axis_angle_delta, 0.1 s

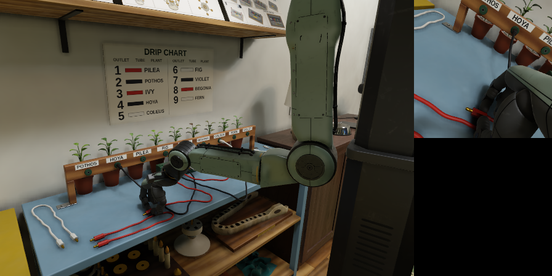R 482 62 781, 2 11 -99, 97 -23 0, 0, tips 21 42 128, 27 66 130, 8 53 84, -13 49 75. Base. Camera -109 573 1263, 56 -78 -28, -81 -59 1

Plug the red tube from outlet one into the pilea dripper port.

position: 0.0 0.0 0.0; thumb: 0.3 1.7 -0.9; index: 0.1 -1.6 -1.0; middle: 0.0 0.0 -0.4; ring: 0.0 0.0 -0.3
base: 0.0 0.0 0.0
